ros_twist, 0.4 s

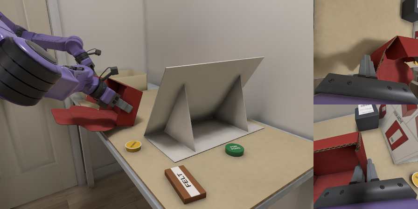R 501 -130 852, 76 1 -65, 1 -100 0, 13. L 484 193 897, 38 -32 -87, -13 -95 29, 0. Base. Camera 220 -837 1112, 48 82 -31, 86 -51 -2

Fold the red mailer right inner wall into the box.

right_twist: {linear: {x: -0.002, y: 0.002, z: -0.001}, angular: {x: 0.00, y: 0.70, z: 0.00}}
right_gripper: {position: 0.000}
left_twist: {linear: {x: -0.037, y: -0.121, z: 0.040}, angular: {x: -0.04, y: 0.38, z: 0.01}}
left_gripper: {position: 0.000}
cmd_vel: {linear: {x: 0.000, y: 0.000}, angular: {z: 0.000}}
